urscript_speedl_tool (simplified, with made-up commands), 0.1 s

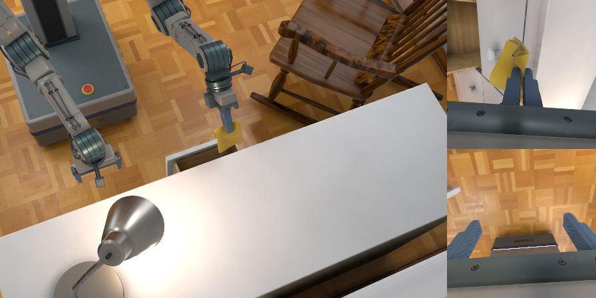R -236 1556 559, 0 100 0, -92 0 -39, 110. L 132 1347 623, 25 77 -59, 30 -64 -71, 4. Camera 2216, 8 92 38, 100 -9 0

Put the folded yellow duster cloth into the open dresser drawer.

right: speedl(in_tool([0.000, 0.000, 0.000, 0.00, 0.00, 0.00]), a=5)
right: rq_move(0)
left: speedl(in_tool([0.012, -0.033, -0.023, 0.71, 0.01, 0.01]), a=5)
left: rq_move(254)
